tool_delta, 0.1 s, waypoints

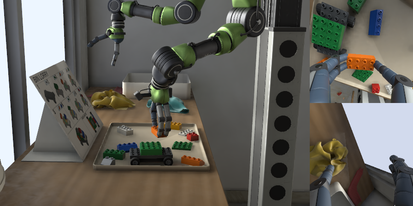R -252 199 1991, -58 81 6, -77 -57 27, 126, tips 0 -75 146, 12 74 147, -12 74 147. L 15 371 1294, 0 100 0, -33 0 95, 57, tips 0 36 144, 12 -38 147, -12 -38 146. Base. Camera 453, 0 22 98, 100 -1 0

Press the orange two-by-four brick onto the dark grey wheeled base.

R501500501i500500500m500500500 L505435489501500519486t500467488i500530492m500530492 B501499500
